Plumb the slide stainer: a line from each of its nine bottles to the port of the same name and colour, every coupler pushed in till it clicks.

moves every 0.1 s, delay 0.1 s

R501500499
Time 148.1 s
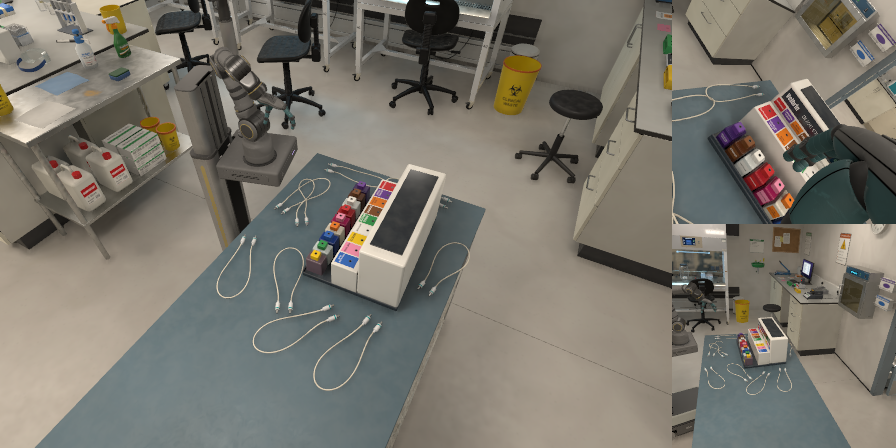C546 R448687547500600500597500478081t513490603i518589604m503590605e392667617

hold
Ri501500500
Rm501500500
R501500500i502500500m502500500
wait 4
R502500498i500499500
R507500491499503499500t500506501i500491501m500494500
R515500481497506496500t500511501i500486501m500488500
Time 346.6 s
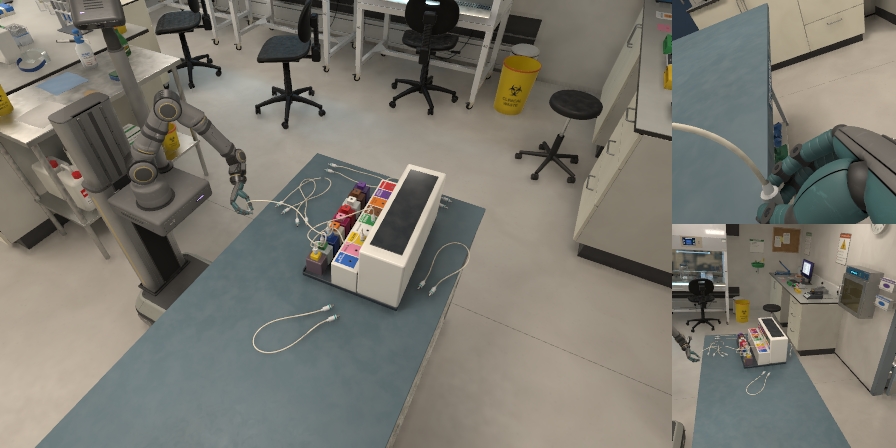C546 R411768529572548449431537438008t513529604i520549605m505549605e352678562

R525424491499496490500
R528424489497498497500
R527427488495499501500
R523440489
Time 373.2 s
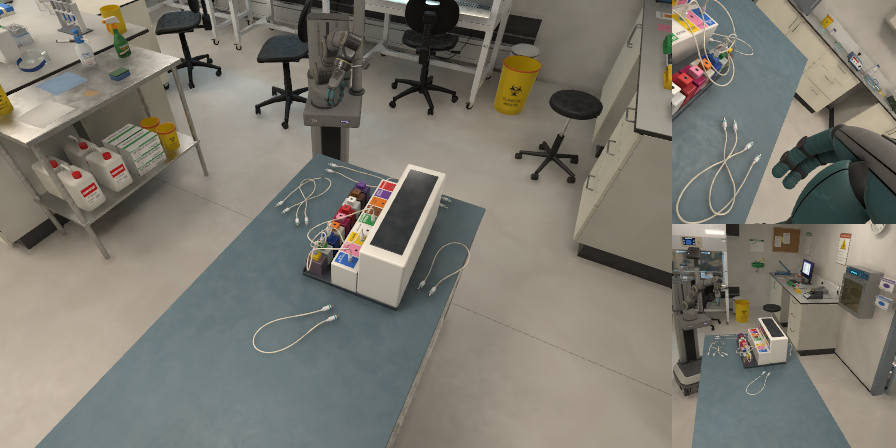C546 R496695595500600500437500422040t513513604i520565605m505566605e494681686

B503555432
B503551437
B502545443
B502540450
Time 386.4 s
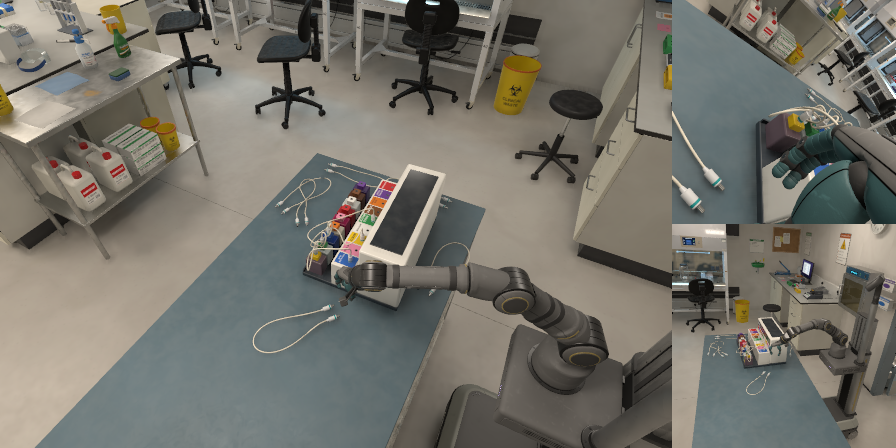C546 R502737411500600500452500588040t513513604i520565605m505566605e593693380

R480556508
R485540506
R491523503500500500500
R496510502
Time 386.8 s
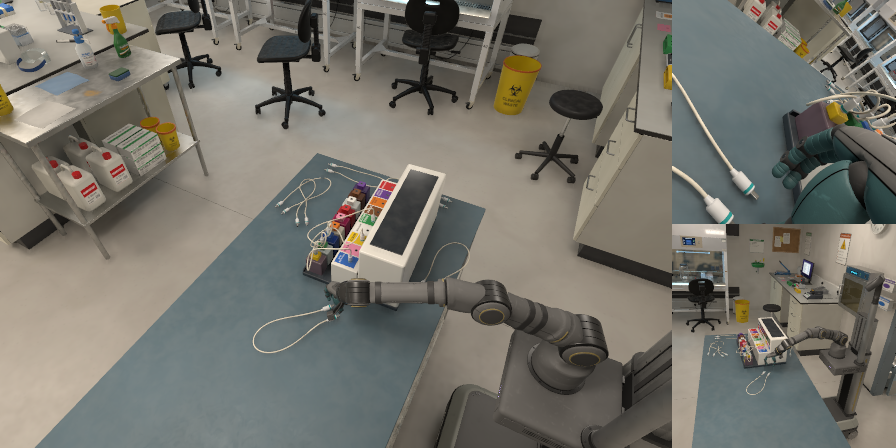C546 R493759414500600500453500588040t513513604i520565605m505566605e586708382

hold
hold
hold
R500504500500501500500t500503500i500498500m500497500
R499509500t500505500i500495500m500495500
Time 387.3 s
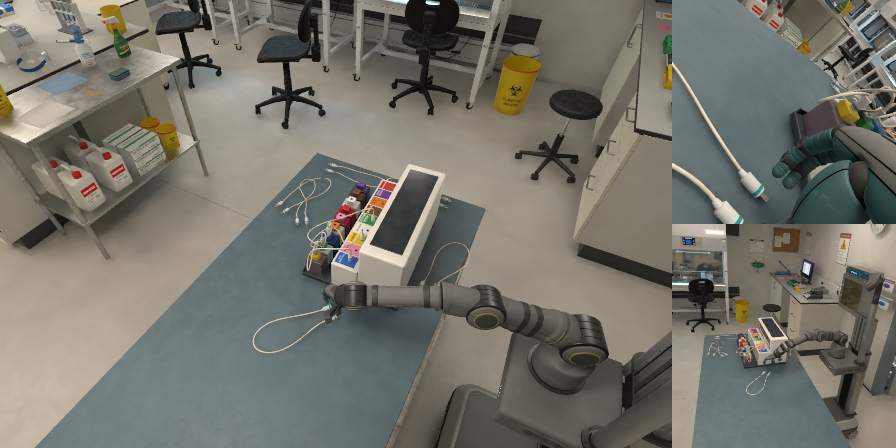C546 R492762415500600500453500588040t513513604i520565605m505566605e585711382

R498517498499502500500m500495500
R497522498499502501500t500504500i500496500m500495500
R497524497t500503500i500496500m500495500
R498523498500501501500t500503500i500496500m500496500
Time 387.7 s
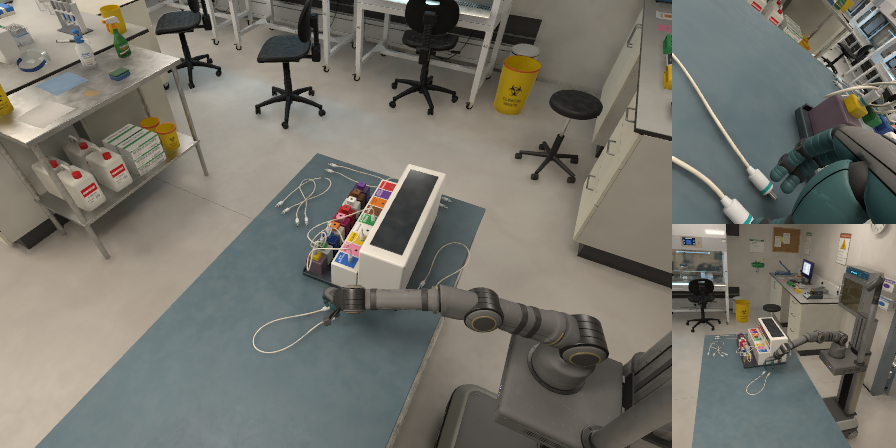C546 R492766414500600500455500589030t513518604i520561605m505560605e584715381

R499522499500501500500t500503500
R500519500t500501500i500501500
R500516501t500506499i500498500m500497499
R500511501t499500500i500501500m500499500
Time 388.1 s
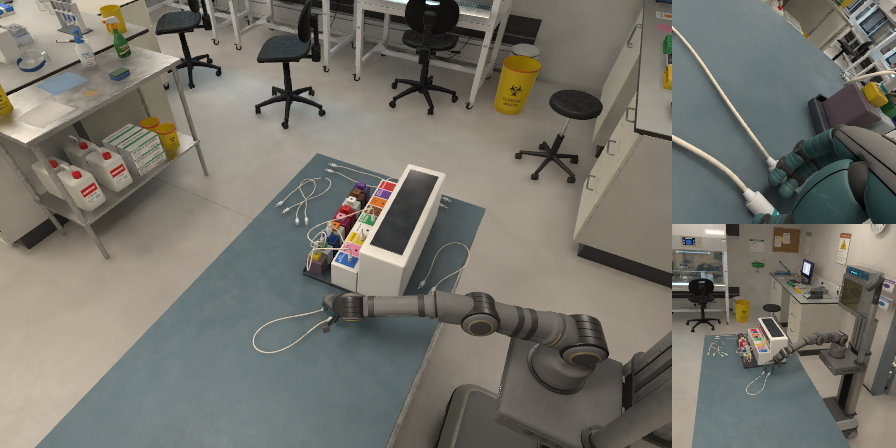C546 R491774414500600500456500590024t513521604i520557605m505557605e583719381

Rt500505499i500497500m500497499
Rt500500501i500499500m500501500
Rt500504500i500498500m500498500
R501500500t500498501i500500501m500502501
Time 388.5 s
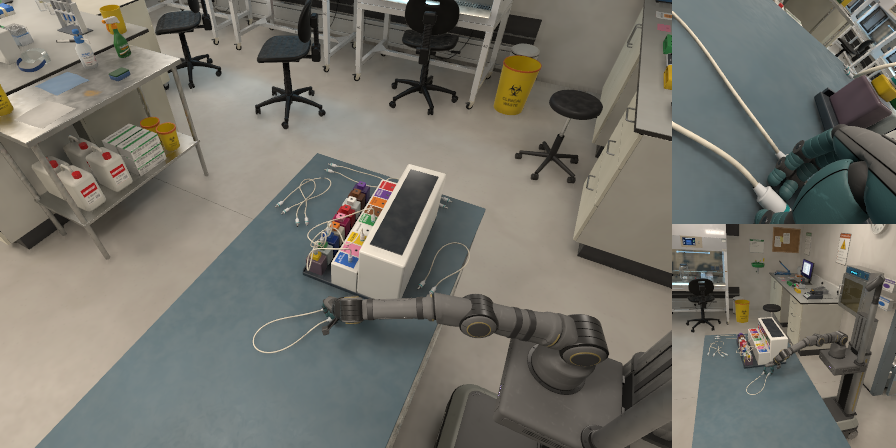C546 R491777414500600500456500590019t513524604i520556605m505554605e583721381

hold
Ri500501500
hold
R500501501t500506500i500494500m500495500
R500502501i500495500
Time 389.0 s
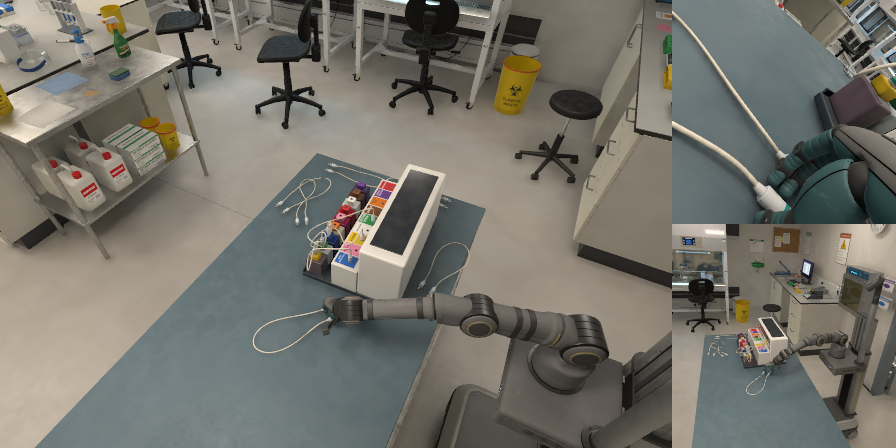C546 R491777414500600500456500590021t513523605i520556605m505556605e583720381

Rt500506500i500494500m500495500
Rt500506500i500494500m500495500
Ri500494500m500495500
Rt500504499i500498499m500499499
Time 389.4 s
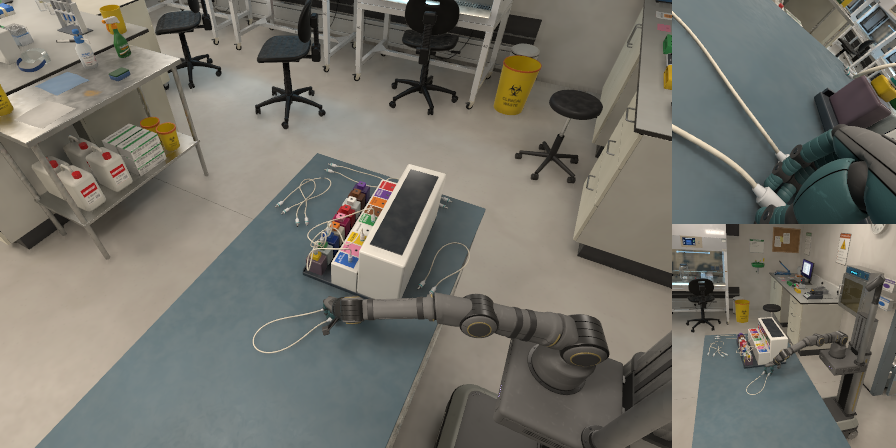C546 R491777413500600499456500590012t513526605i520550606m505551606e583720381

Rt501511496i499496498m500497498
Rt501517494i498494497m500495497
Rt502520493i498492497m499493497
R500502501
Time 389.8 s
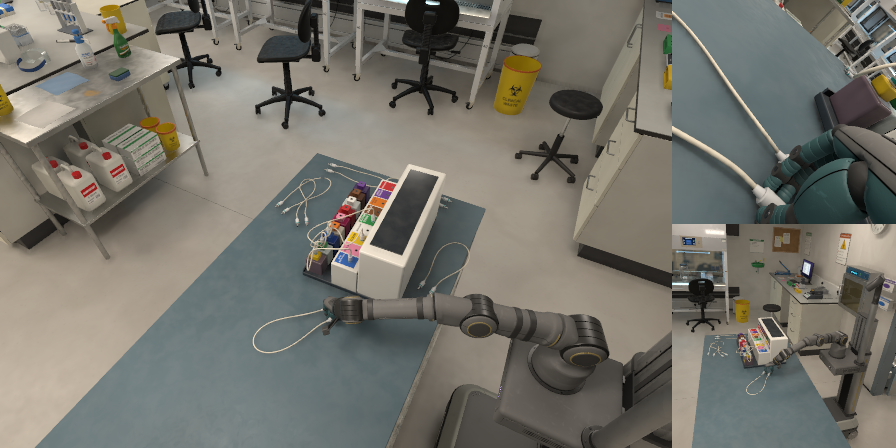C546 R491777413500600499456501590010t513527605i520549606m506550605e583721381

R500501501i499491497m499492497
R500497501
R500491501
R500479501
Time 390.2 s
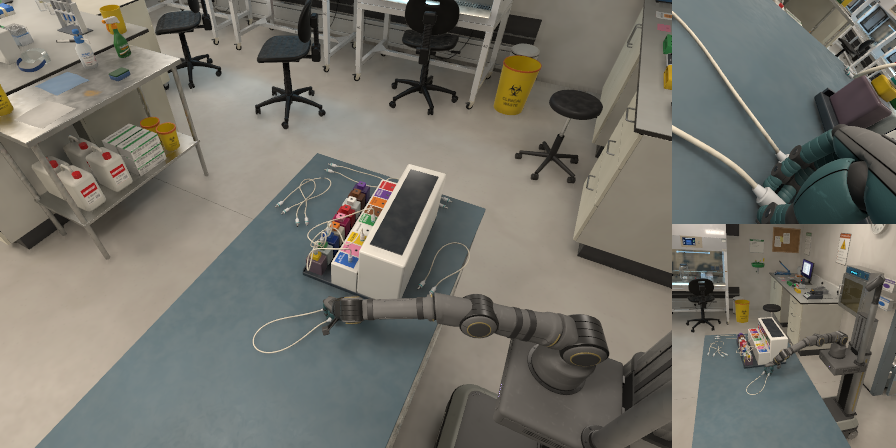C546 R491777413500600499456501590009t512528605i520549606m505549605e583721381

R501467500
R503457500
R505450499
R510442498e509465496
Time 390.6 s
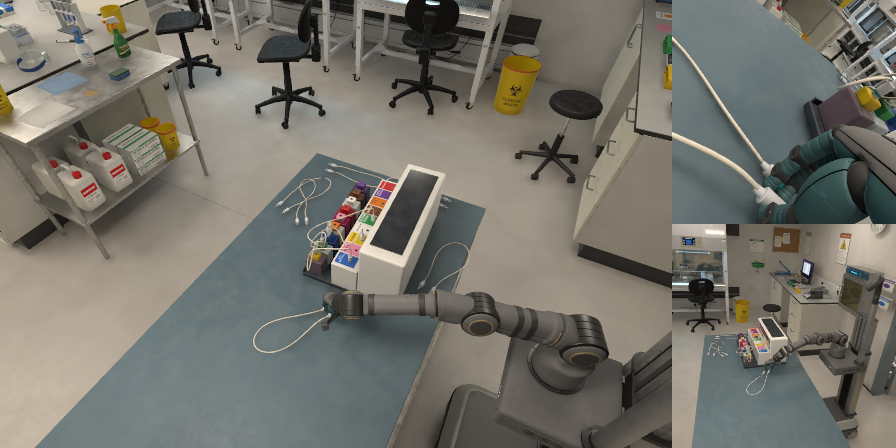C546 R491769413500600500456500590008t512528605i521549606m505550606e583717381

R514436497e515458495
R519431495
R520428494501501501500
R516429492503503505500
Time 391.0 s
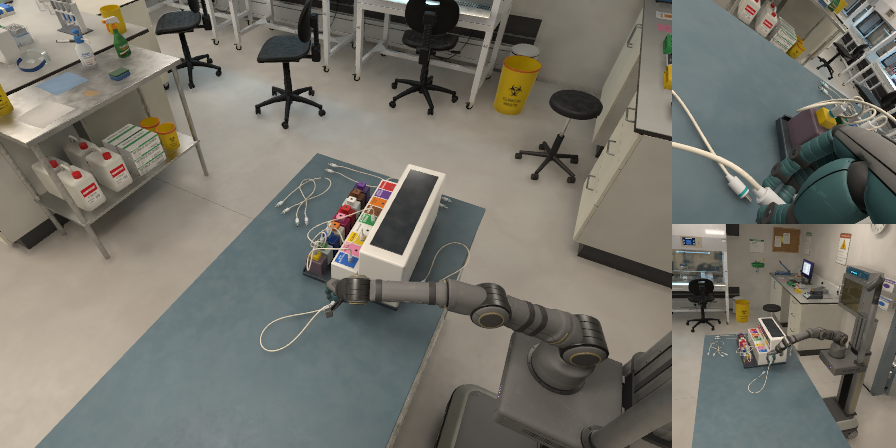C546 R495749412500600500456500590008t512528605i521549606m505550606e587705380

R509431490506505510500
R498434488509508518500
R488436488512511525500
R482437490512511531500
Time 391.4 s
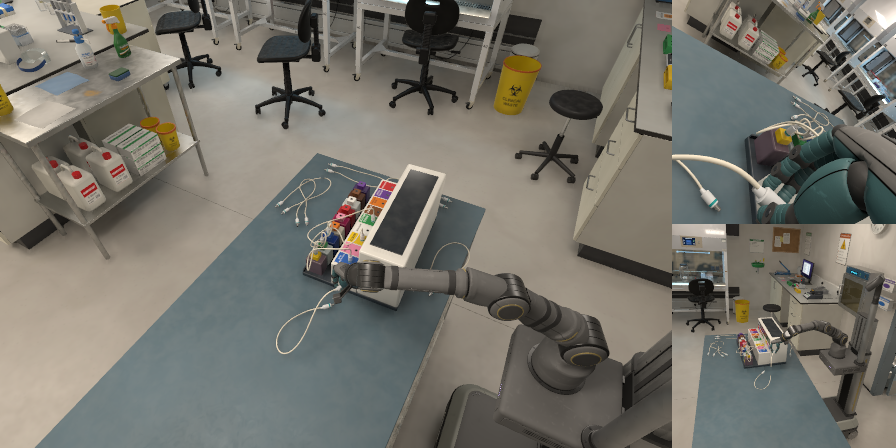C546 R498727410491599505460492591008t512528605i521549606m505550606e593694377

R479437492511511536500
R480435495509508538500
R481433497506506540500
R484431499504503540500e510488488
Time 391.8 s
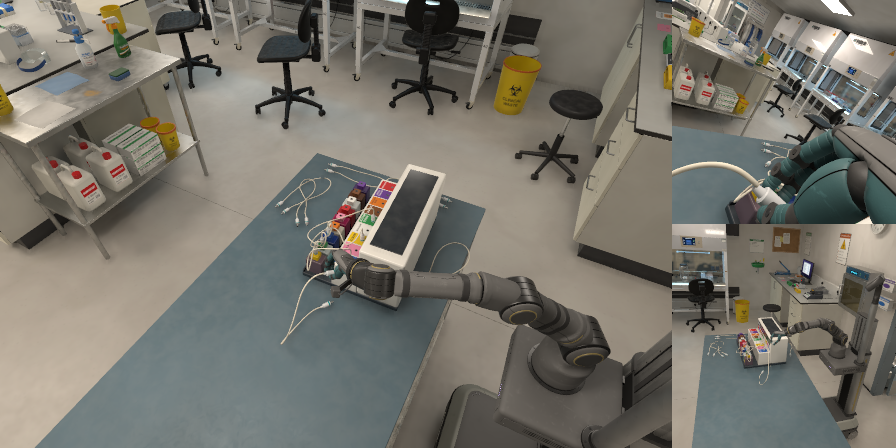C546 R492709407462591519476471593008t512528605i521549606m505550606e596689371

R486430501502501541500
R489429501500498541500
R491428502498496540500
R495427503496493540500
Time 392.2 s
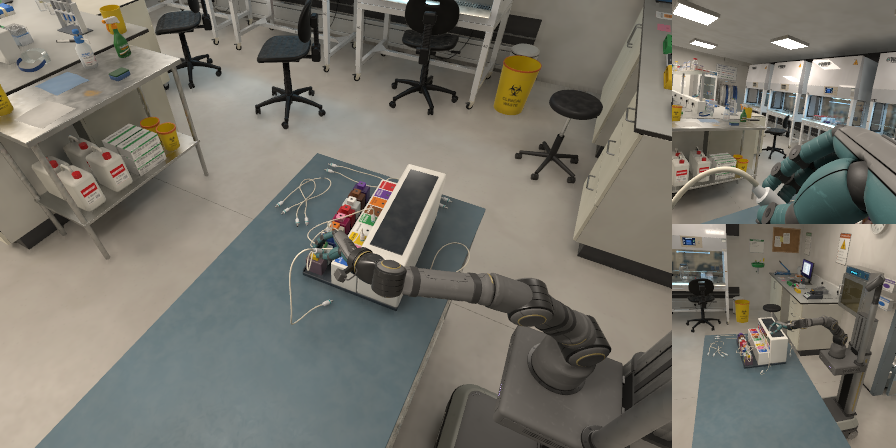C546 R485684407425561524497461592008t512528605i521549606m505550606e599686368

R498427503495490539500
R502427503494487538500
R506429501493485537500
R512434494490486534500
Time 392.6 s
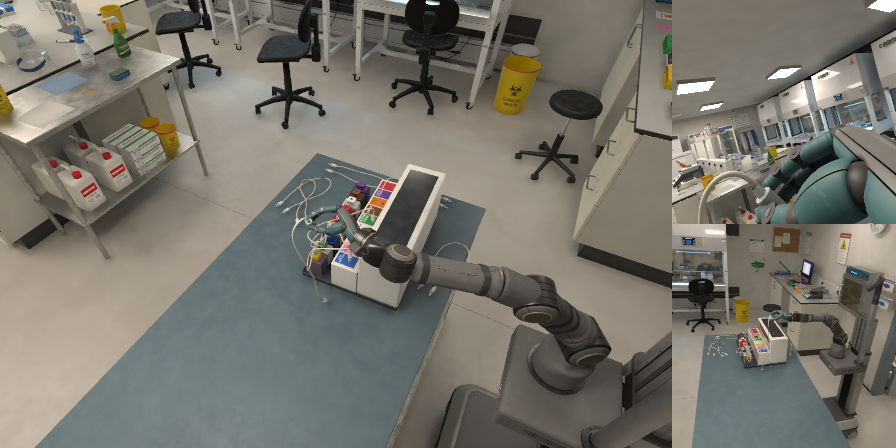C546 R483659407404525514505466594008t512528605i521549606m505550606e602683369

R518441483486489530500
R527452466480496524500
R535464452475504519500t504518493i497491496m500492495
R545477442470509513500
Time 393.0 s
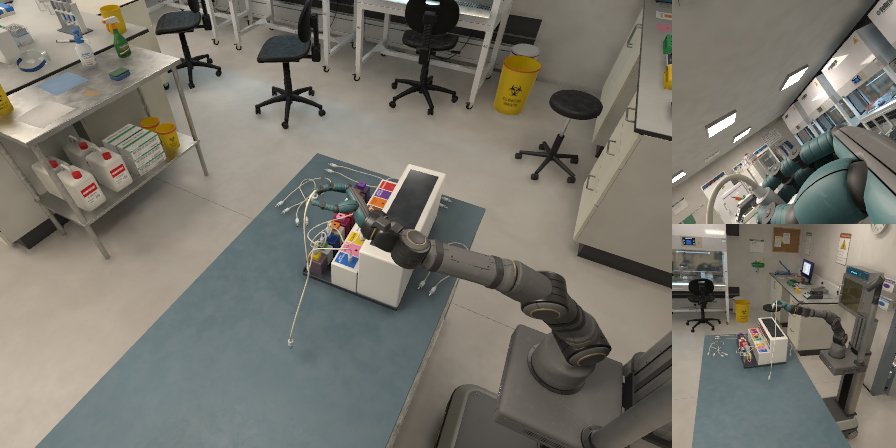C546 R487639402400491500502480598008t512528605i521549606m505550606e606679368

R554487440467512509500e526486471
R562496442465512504500
R567504446464512500500
R571510451465511496500m499493498
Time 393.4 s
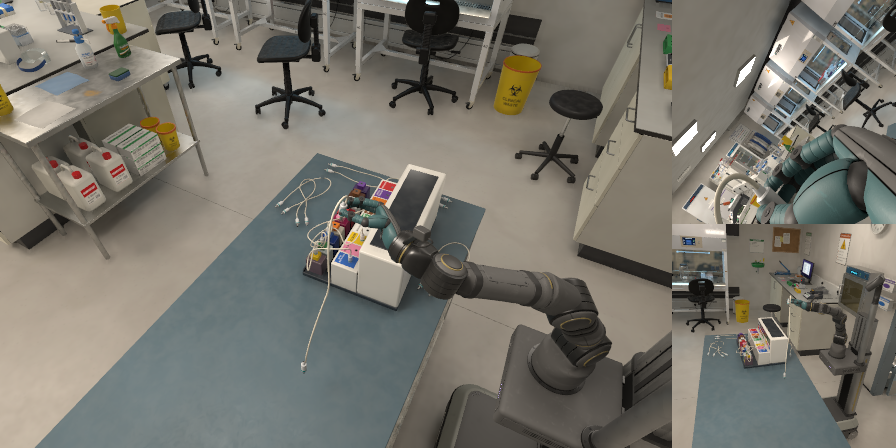C546 R503632384403481516513515598008t513528605i519549605m506549604e614674360

R573514455467510493500
R573516460470509490500
R569517465473507489500
R557515474478505490500
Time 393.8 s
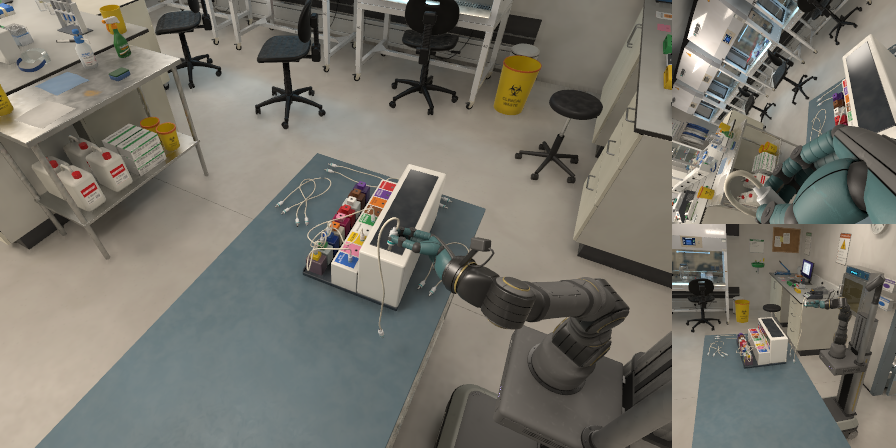C546 R526636369405494531525548584008t513528605i519549605m505549605e624670357

R542512482484504491500t502518494
R525507491
R512504496
hold
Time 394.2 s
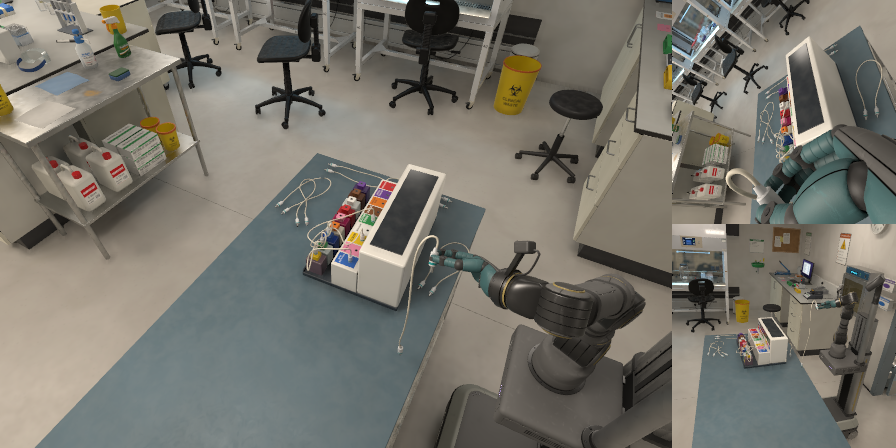C546 R541640362407509536534561572008t513528605i519549605m505549605e629668357

hold
hold
Rt501518494
hold
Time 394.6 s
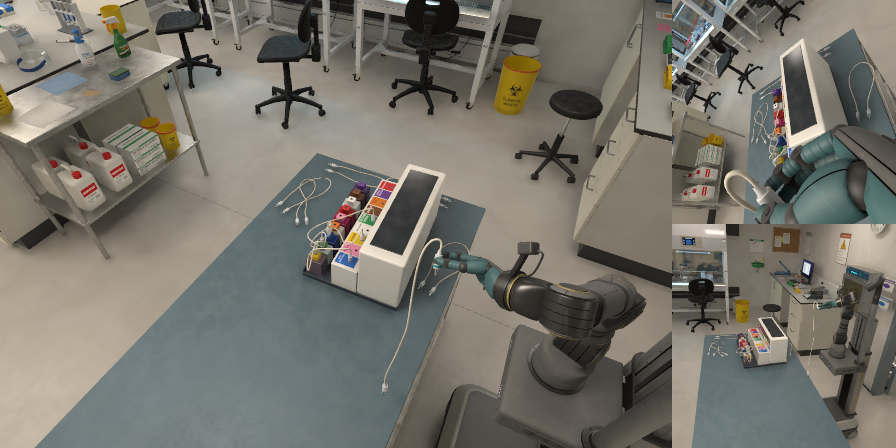C546 R542641361407511536535561571008t513528605i519549605m505549605e629668357

R499500502
R498500503
hold
hold
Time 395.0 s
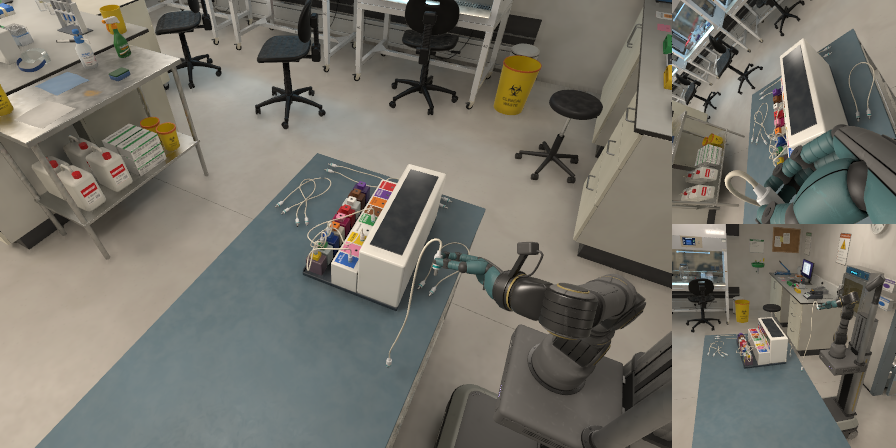C546 R542641361407511536535561571008t513528605i519549605m505549605e629668357

R500500502
hold
hold
hold
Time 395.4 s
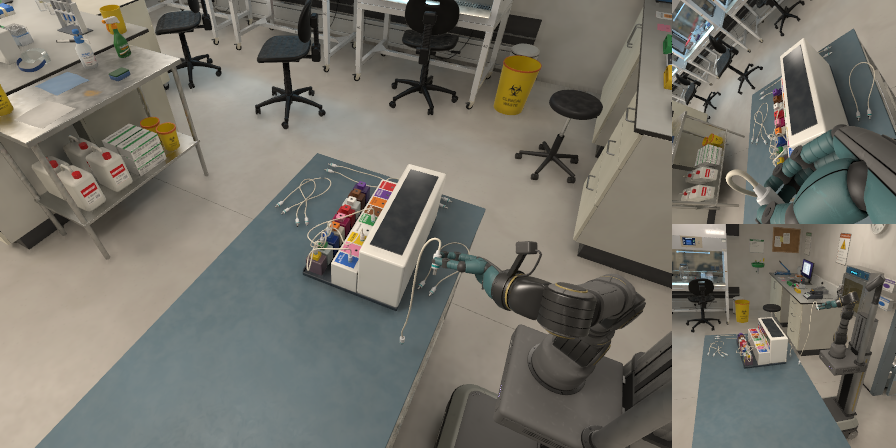C546 R542641362407511536535561571008t513528605i519549605m505549605e629668357

hold
B500498500
B499492500
B498483499
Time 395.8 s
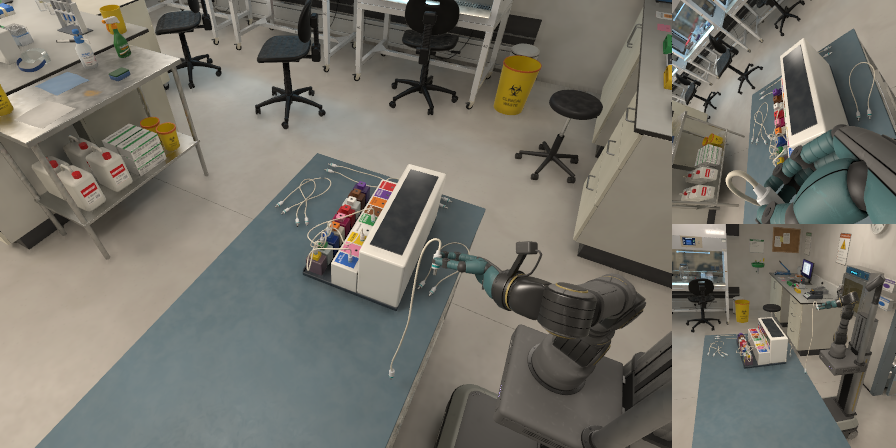C546 R542641362407511536535561571008t513528605i519549605m505549605e629668357

B496475499
B495467499
Rt500518493i499491497m500492496 B494460499
B494452498
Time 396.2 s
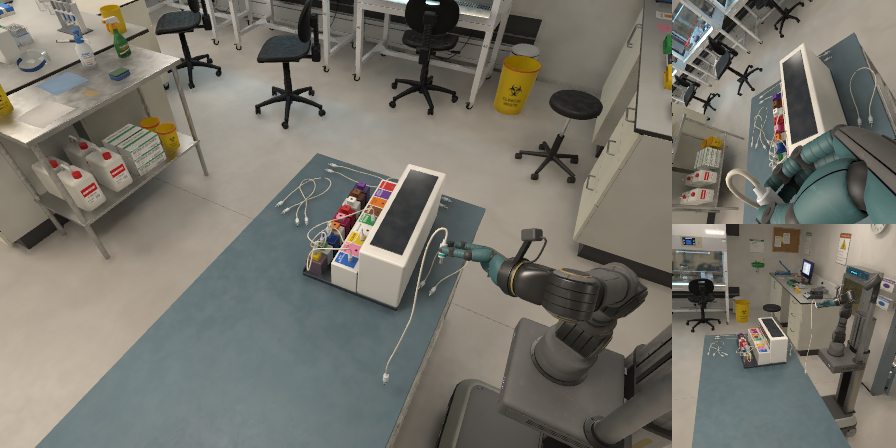C546 R547641369407511536535561571008t513528605i519549605m505549605e635668365

B493446497
B492440497
B491435498
B491431498
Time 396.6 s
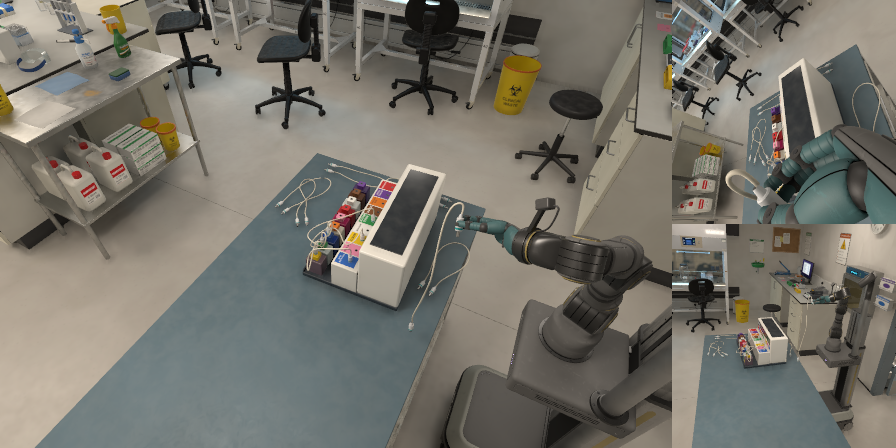C546 R557641385408511537536561571008t512528605i520549605m506550605e646668382

B490427497
B490425497
R500500501 B489423497
Rt502518494 B489422497
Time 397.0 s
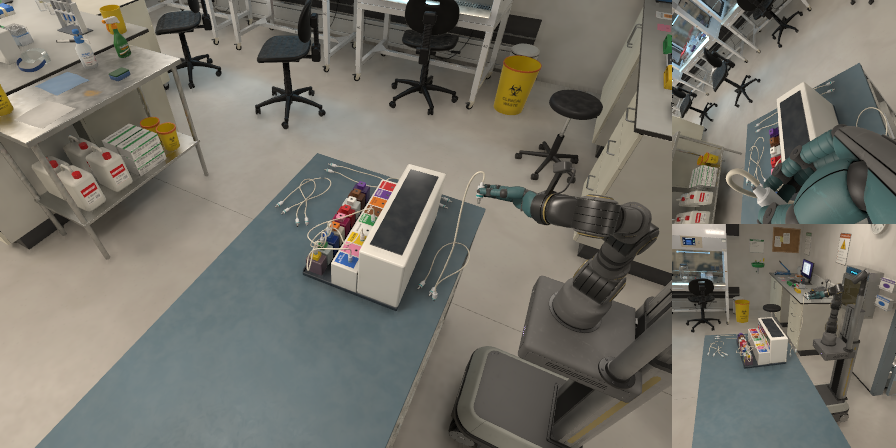C546 R576641411408511538536561570008t511528605i520549605m506550605e663668405

B489422497
B490423497
B490425497
B490427497
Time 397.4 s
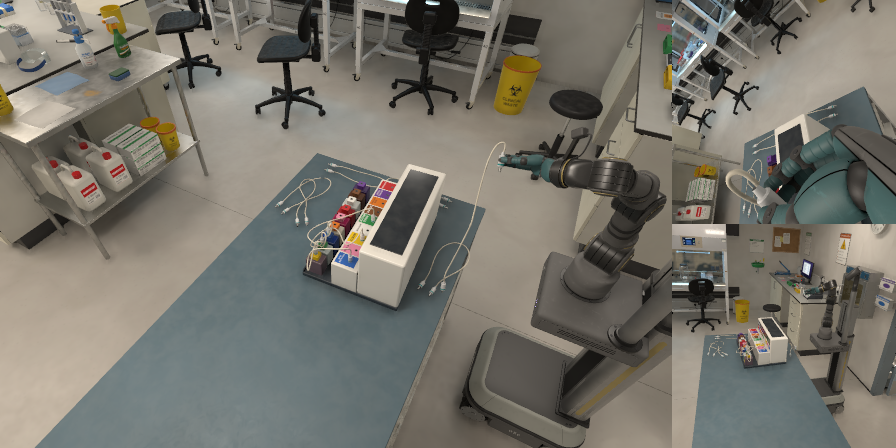C546 R594641437408511538537561570008t511528605i520549605m506550605e681668431

B491431497
B491436497
B492442498
B493447498
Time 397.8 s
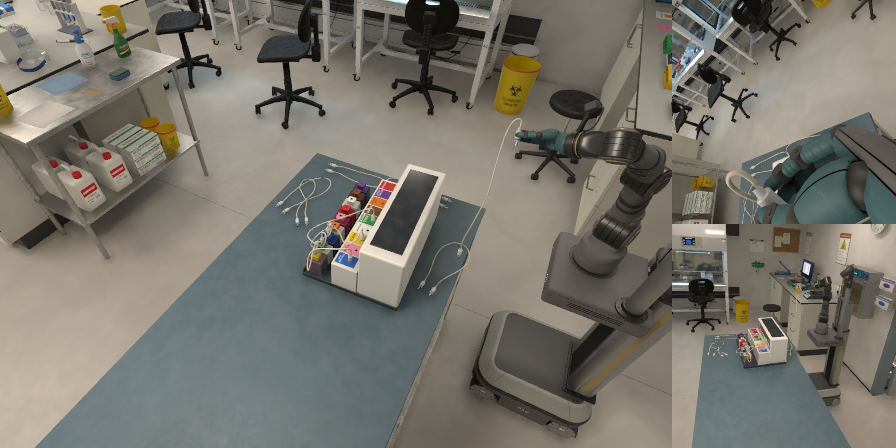C546 R611641461409511539537561570008t511528605i520549605m506550605e697668454

Rt503518494 B494453498
B495461498
B495469499
B497477499
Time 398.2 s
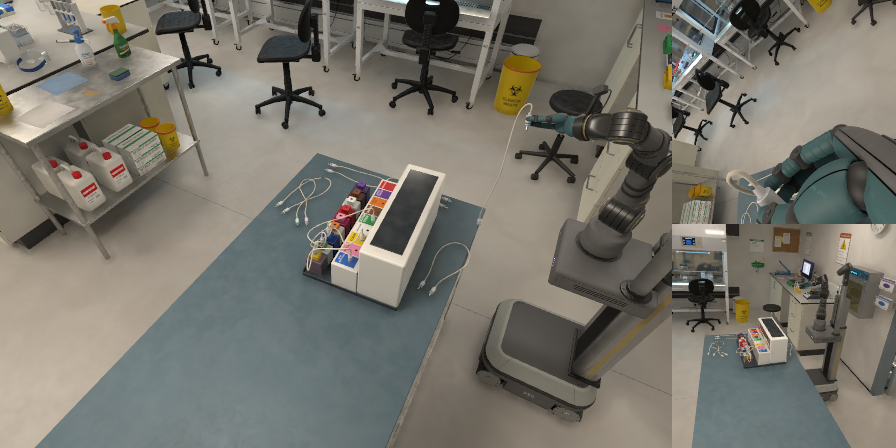C546 R621641476409511539538561570008t512528605i520549605m506549605e709668469

B498484500
hold
B500496503
B500494508
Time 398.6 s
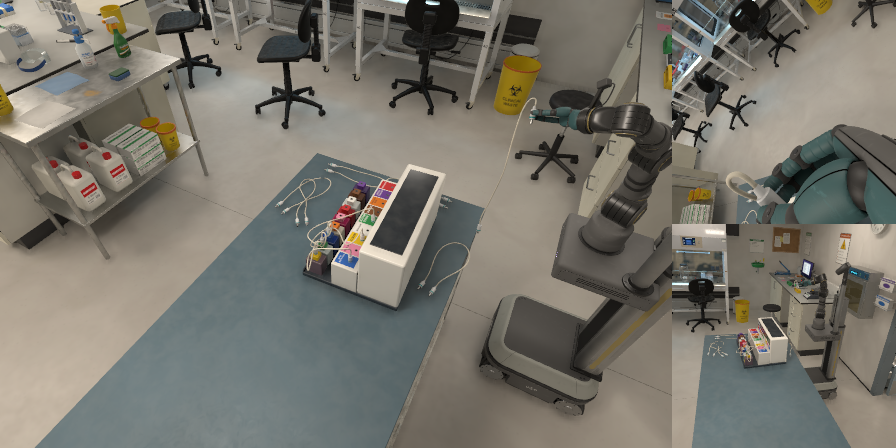C546 R626641483409511539538561570008t512528605i520549605m506549605e713668475

B500488516
B500482523
B500477531
B501472538
